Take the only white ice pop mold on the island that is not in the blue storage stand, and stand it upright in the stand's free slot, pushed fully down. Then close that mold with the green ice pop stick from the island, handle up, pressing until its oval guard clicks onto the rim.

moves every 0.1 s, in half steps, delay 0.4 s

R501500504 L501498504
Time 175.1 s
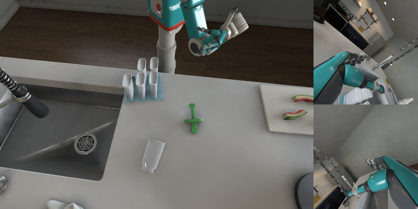C559 R463569424474486404405485527063t510492581i514569582m503570583r492570580l481569568e460551483 L532601370402483492495485599064t510508581i514431582m503430583r492430580l481431568e545647415

hold
Lr500507501l500501501
R501498504 Li501500500m501500500r500528496l501516505
Li502500500r501541478l504536497
Lm501500500r502532465l505540478
Lr501514473l503524470
Lr500502487l501506477
Lr500500497l500500491
Lt500499500i500501500m500501500r500500496l500499496
L497500496497502494500t500486501i500514501m500512500
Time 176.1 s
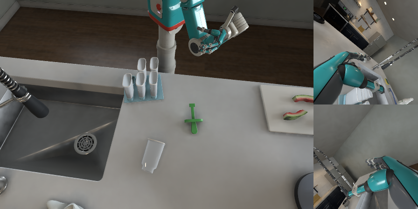C559 R463569424474487404405485527063t510492581i514569582m503570583r492570580l481569568e460551483 L532601370402483492495484599064t510508581i516431582m504430583r493472559l485468564e545647415

L490504487492504485500t500486501
L484508474488506473500t500488500i500511500m500512500
L479510464483506464500t500499500i500498500m500503500
L474512457480508456500t501484498i499507499m500509499r500500499l500500499
L470514454480510452500t500495500i500504500m500505500r501500500l501500500
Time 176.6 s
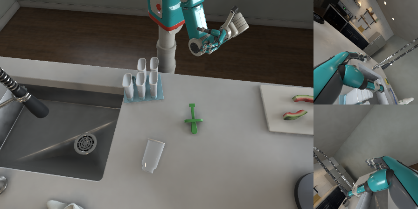C559 R463569424474486404405485527063t510492581i514569582m503570583r492570580l481569568e460551483 L532601369402484493495485599059t510504582i516435583m504434583r493474544l486474540e546647415

L467514452480508452500
L467514450478506453500i500501500r500500501
L467516448476504453500
L465516448476502453500t500501500
L463518446474500453500
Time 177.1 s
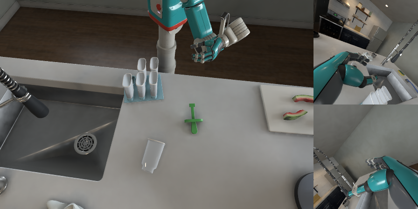C559 R463569424474487404405485527063t510492581i514569582m503570583r492570580l481569568e460551483 L525605359401517500500501600027t510486582i515448583m504449582r493474543l486474539e550641409

L462518444472498453500
L462518444472496455500
L460518445472494455500
L458520445472492455500
L458520445470490458500
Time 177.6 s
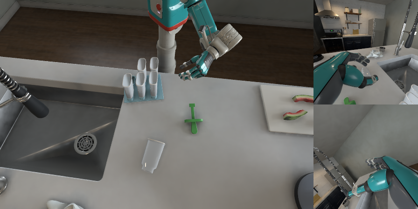C559 R463569424474487404405485527063t510492581i514569582m503570583r492570580l481569568e460551484 L516611344418557495509521597030t510489582i515449583m504449583r493474544l486474539e553633401

L461520447468488460500
L463522446468488460500
L465520452469488464500
L468516460474488469500
L474510471479490477500
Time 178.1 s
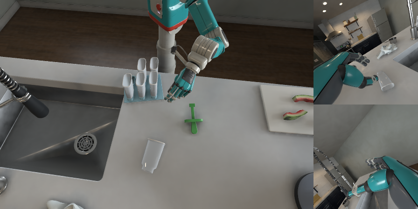C559 R463569424474487404405485527063t510492581i514569582m503570583r492570580l481569568e460551484 L506618327448581474517540590030t510489582i515449583m504449583r493474544l486474539e551623393

L481506478483492482500
L489504489489496489500
hold
hold
hold
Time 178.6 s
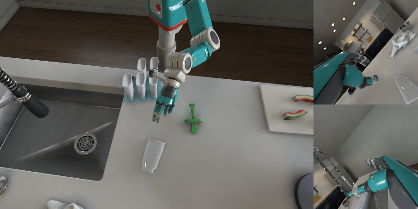C559 R463569424474487404405485527063t510492581i514569582m503570583r492570580l481569568e460551484 L499623315477584451522554581030t510489582i515449583m504449583r493474544l486474540e541621388

L501498504
R501500504 L501500504
R501508504e489516491 L501508504e492512499
R501522504e480536487 L501522506e488528500
R499538504e478552485 L501536504e488542500
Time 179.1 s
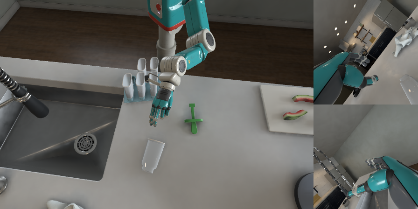C559 R463569424474486404405485527063t510492581i514569582m503570583r492570580l481569568e460551484 L497624312483582445524558578030t510489582i515449583m504449583r493474544l486474540e538621387

R499548504e480558483 L501546504e490550501
R501550504e483558482 L501550504500500500500e490552501
R503548504e486554484 L501548506e492550501
R503544504e488552487 L501542506e492546499
R501540504e491548493 L501538506e494544499
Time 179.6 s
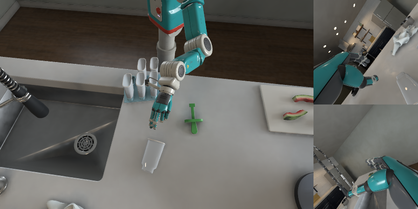C559 R463575424474487404405485527063t510492581i514569582m503570583r492570580l481569568e457557482 L497630312483582445524558578030t510489582i515449583m504449583r493474544l486474539e536627388

R499540504e493546495 L501536504e494542497
R498542502e493546495 L501538504e492544499
R498546500502500498500e495546493 L503540504e492546499
R496544501e495546495 L503540504e492546499
R496540503e494544497 L501536506e492544497
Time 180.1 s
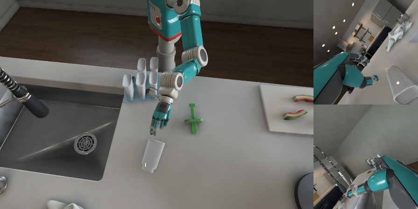C559 R463586424474487404405485527063t510492581i514569582m503570583r492570580l481569568e454571478 L497641312483582445524557578030t510489582i515449583m504449583r493474544l486474539e535640388

R498530502e494542503 L501526506e491540495
R500516502e497528504 Le491526495
Re498510502
hold
hold
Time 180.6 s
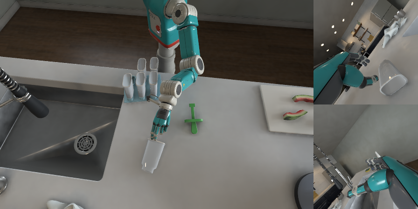C559 R462599423474488404405486527063t510492581i514569582m503570583r492570580l481569568e452583477 L497653312483582445524557578030t510489582i515449583m504449583r493474544l486474539e534652388

hold
L501510504
L501520504
L503530506
L501534506
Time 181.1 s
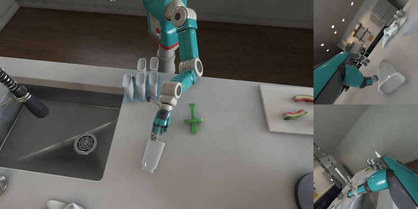C559 R462600423474488404405486527063t510492581i514569582m503570583r492570580l481569568e452586478 L497653312483582445524558578030t510489582i515449583m504449583r493474544l486474539e534656388

L498538502
L497536494
L496524486
L494512485
L494502487
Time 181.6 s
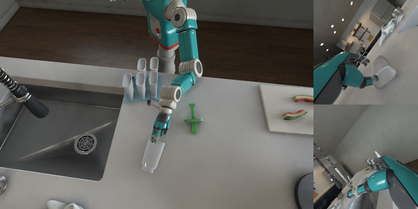C559 R462600423474488404405486527063t510492581i514569582m503570583r492570580l481569568e452586478 L497661312483582445524557578030t510489582i515449583m504449583r493474544l486474539e534658389

L497498492
L500496498
hold
hold
Lt500495500i500505500m500505500
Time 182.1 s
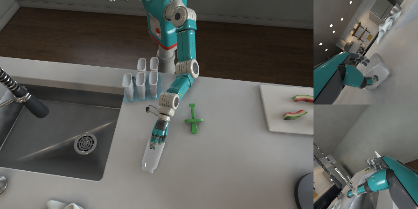C559 R461600423474488404405486527063t510492581i514569582m503570583r492570580l481569568e452586478 L496665308483582445524557578030t510489582i515449583m504449583r493474544l486474540e531658388

hold
Lt500495500i500505500m500505500
Lt500495500i500505500m500505500
Lt500495500i500505500m500505500
Lt500495500i500505500m500505500
Lt500499500i500506500m500501500
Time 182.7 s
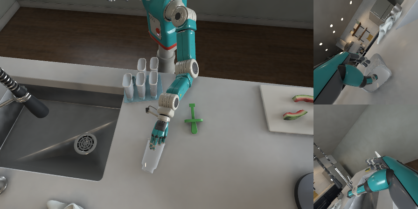C559 R462600423474488404405486527063t510492581i514569582m503570583r492570580l481569568e452586478 L496665307483582445524557578023t510486582i515453583m504453583r493474544l486474539e530657388

Lt500498499i500503499m500502499
R501500504 Lt500492498m500505498r500500499l500500499
Lt501489497i499502499r500500498l500500498
Lt501491497
Lt500492498i500503499r500500498l500500498
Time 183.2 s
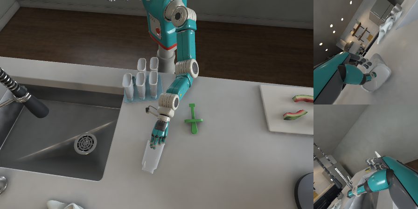C559 R462600423474488404405486527063t510492581i514569582m503570583r492570580l481569568e452586478 L496665307483582445524558578014t510482583i516459583m504457584r493474544l486474539e530657388

Lt500494498i500504498r500500498
Lt500495499l500500498
L501500504
hold
R501494504 L501496504
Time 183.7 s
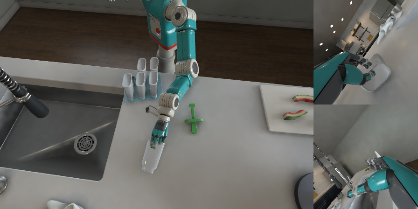C559 R461600423474488404405486527063t510492581i514569582m503570583r492570580l481569568e452586478 L496665307483582445524558578011t510479582i515459583m504457583r494474542l486474537e530657388

R501482504e498486500 L501482504t501493498i499502500r500499499l500499500e494482499
R503466506e500470498 L501466504e492464501
R503454506e498458500 L503452506m500505498e492452501
R501498506e499494492 L501496506i500503499m500503499e494492501
Re498520498 Lt500497500e496518499
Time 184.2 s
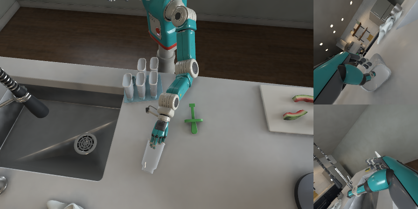C559 R461600423474488404405486527063t510492581i514569582m503570583r492570580l481569568e452586478 L496665307483582445524558578011t510480582i516460582m504457583r494474540l486474536e530657388

R500512502 Li500501500
Lt500494498m500501500
hold
Lt500496498
R499500504500502500500 L501484504504500499500
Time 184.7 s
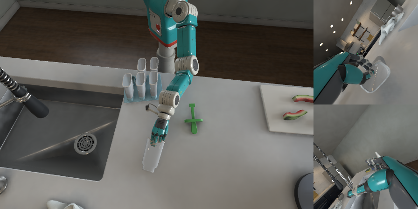C559 R462596424474488404405486527063t510492581i514569582m503570583r492570580l481569568e452582478 L496662308483582445524557578005t511477581i515462582m504461582r494473539l486473536e529653388

R493500505e503498504 L500462502510500497500
R485498506500506500500e506492511 L500434500517500494500
R479498509500510500500e510490515 L500412498523502493500t500498500i500502499m500502499
R471500510500512500500e510490515 L501398508525510493500
R463500511498516500500e504494514 L503392526523522491500m500501500
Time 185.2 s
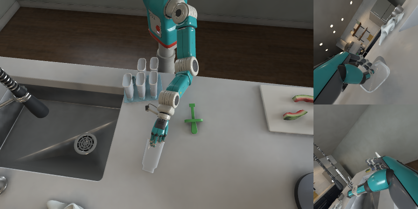C559 R462596423474488404405486528063t510492581i514569582m503570583r492570580l481569568e452583479 L496660307483582446524557579004t511475581i515461582m504461582r494473539l486473536e529653388

R459498513500518500500e495500509 L504400542519534491500t500498500i500501500
R457498514500518500500 L503412554515544492500
R455498512500518500500 L498430561513548490500i500502500m500501500
R455500512500520500500 L491446566511550490500t500497499m500502500
R455500512500520500500 L485456569511550490500i499502499
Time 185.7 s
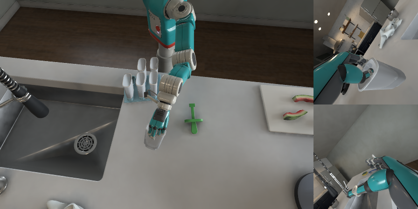C559 R455596425465487407408486536063t510492581i514569582m503570583r492570580l481569568e454580483 L496639308486592464534539586000t511473581i515463582m504463581r494473539l486473536e524635382

R457500512500518500500 L482462573511548489500i499502499
R463498511500516500500 L476468580509548489500
R469498510498514500500 L468474591509548489500i500502500
R477500507498510500500 L461482598507544489500
R485500506500506500500 L455492601505538489500e492514497
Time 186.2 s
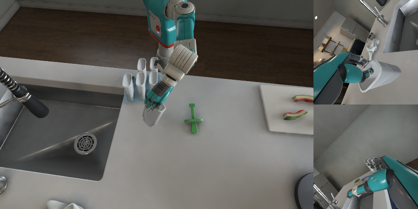C559 R442596427450488414416485552063t510492581i514569582m503570583r492570580l481569568e451582485 L494621323483597482570525567000t511473581i515464582m504463582r494473539l486473536e524623381

R493498505500504500500 L449498602505534489500t500496499m500502499e498516500
R499498504 L449502604505532489500e500510500
L447502602503532492500i500503499e496504501
R501500504 L447504602505532491500e490498501
L450502595505528491500e482492502
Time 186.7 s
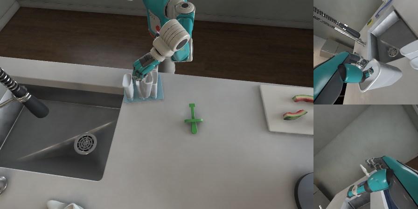C559 R434596428441487420422486560063t510492581i514569582m503570583r492570580l481569568e449583486 L485615346489599494593513534000t511473581i515464582m504464582r494473539l486473536e521623381

Re497502496 L457502582503524494500t501495498e484486502
L464502565503518496500e486486504
L474502550504514497500e492490503
L484500532e490492501
Re500500498 L494500517500504500500e494496501
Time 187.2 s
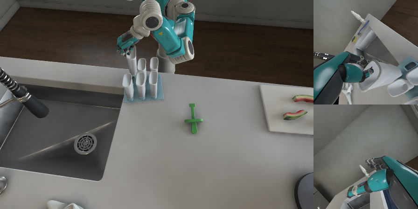C559 R434596429440487421422486561063t510492581i514569582m503570583r492570580l481569568e449583485 L472616372497600498600503507000t511473581i516465582m504464582r494473539l486473536e519623382

hold
hold
hold
L501498504
hold
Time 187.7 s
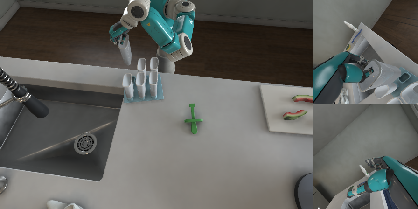C559 R434596429440487421422486561063t510492581i514569582m503570583r492570580l481569568e449582485 L466616383500600500600500495000t511473581i516464582m504464582r494473539l486473536e518621382

R501498506 L501498506
R501498508
L501498506
hold
hold
hold
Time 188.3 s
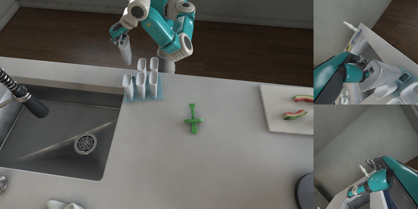C559 R434596429440487421422486561063t510492581i514569582m503570583r492570580l481569568e449583486 L466616383500600500600500495000t511473581i516464582m504464582r494473539l486473536e518621382

L503500504494498501500
L504506503488498504500e516500498
L504524503488498504500
L504540501490498501500
L502552502
L501558504
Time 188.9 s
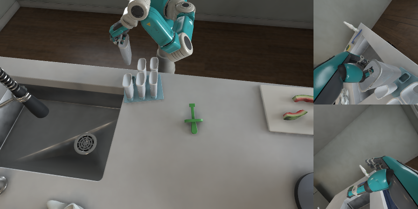C559 R434596429440487421422486561063t510492581i514569582m503570583r492570580l481569568e449583486 L466616383500600499600500495000t511473581i516464582m504464582r494473539l486473536e518621382

L501560504
L503558504
L503550504
L501542504i499504499m500501500
L501532504
